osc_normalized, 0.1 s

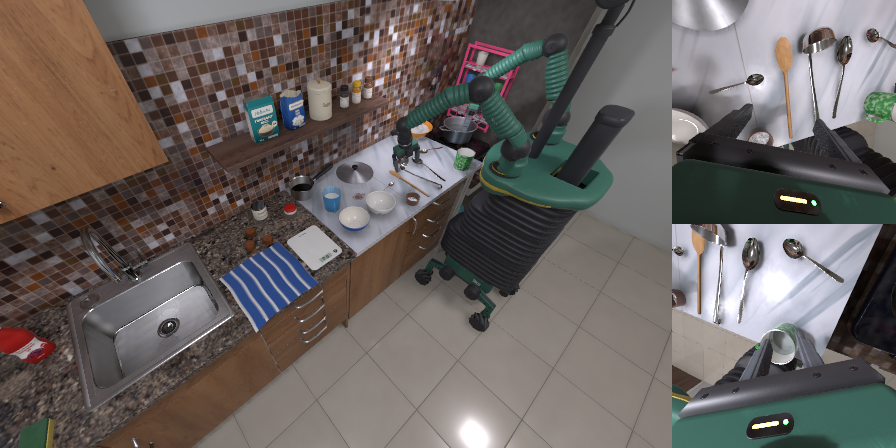R 431 -96 404, -7 27 -96, 48 -83 -27, 42. L 455 370 367, 1 -32 -95, -35 -89 30, 104. Base. Camera -247 1422 1218, 53 -43 -73, -64 -76 -2

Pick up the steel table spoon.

[0.086, 0.025, -0.063, 0.060, -0.057, 0.109, 0.24, -0.072, 0.035, -0.041, -0.052, -0.080, -0.050, -0.89, 0.000, 0.000, 0.000]
